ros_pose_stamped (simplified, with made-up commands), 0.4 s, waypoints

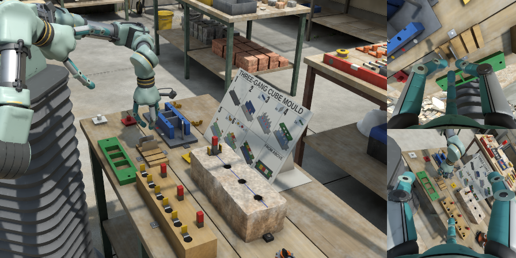R 359 -70 466, 19 79 -58, 97 -23 2, 142, tips 0 -82 147, 71 41 147, -71 41 147. L 413 225 120, 2 0 -100, 65 -76 1, 19, tips 0 17 146, 15 -9 147, -14 -9 146. Base. Camera 881 -1012 831, -21 85 -49, 97 24 0
right_pose: {position: {x: 0.3594, y: -0.0696, z: 0.4660}, orientation: {x: -0.693, y: -0.555, z: -0.365, w: 0.280}}
right_gripper: {position: 0.1421}
right_thumb: {thumb_x: 0.0000, thumb_y: -0.0818, thumb_z: 0.1467}
right_index: {index_x: 0.0707, index_y: 0.0408, index_z: 0.1467}
right_middle: {middle_x: -0.0707, middle_y: 0.0408, middle_z: 0.1467}
left_pose: {position: {x: 0.4134, y: 0.2247, z: 0.1200}, orientation: {x: 0.938, y: 0.346, z: 0.009, w: 0.002}}
left_gripper: {position: 0.0186}
left_thumb: {thumb_x: 0.0000, thumb_y: 0.0173, thumb_z: 0.1464}
left_index: {index_x: 0.0152, index_y: -0.0090, index_z: 0.1468}
left_middle: {middle_x: -0.0145, middle_y: -0.0088, middle_z: 0.1461}
base: {forward: 0.0000, left: 0.0000, turn_left: 0.000}

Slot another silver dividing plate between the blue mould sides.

right_pose: {position: {x: 0.3583, y: -0.0690, z: 0.4664}, orientation: {x: -0.693, y: -0.556, z: -0.365, w: 0.280}}
left_pose: {position: {x: 0.4129, y: 0.2178, z: 0.0973}, orientation: {x: 0.938, y: 0.346, z: 0.005, w: -0.001}}
left_gripper: {position: 0.0184}
left_thumb: {thumb_x: 0.0000, thumb_y: 0.0169, thumb_z: 0.1464}
left_index: {index_x: 0.0149, index_y: -0.0087, index_z: 0.1467}
left_middle: {middle_x: -0.0141, middle_y: -0.0091, middle_z: 0.1461}
